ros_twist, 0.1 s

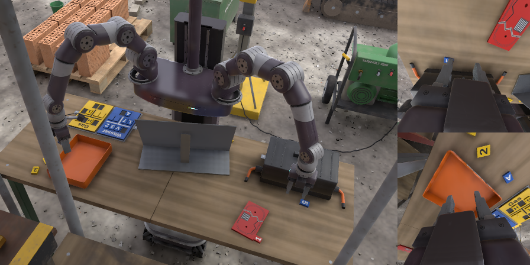R 403 -399 129, -1 0 -100, -65 -76 0, 50. L 316 549 123, 0 -1 -100, -7 -100 1, 50. Base. Camera 1286 403 1270, -70 -18 -69, -30 95 5

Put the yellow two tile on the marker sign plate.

right_twist: {linear: {x: 0.038, y: -0.202, z: -0.115}, angular: {x: 0.00, y: 0.00, z: 0.00}}
right_gripper: {position: 0.050}
left_twist: {linear: {x: -0.115, y: 0.131, z: -0.158}, angular: {x: 0.00, y: 0.00, z: 0.00}}
left_gripper: {position: 0.050}
cmd_vel: {linear: {x: 0.000, y: 0.000}, angular: {z: 0.00}}
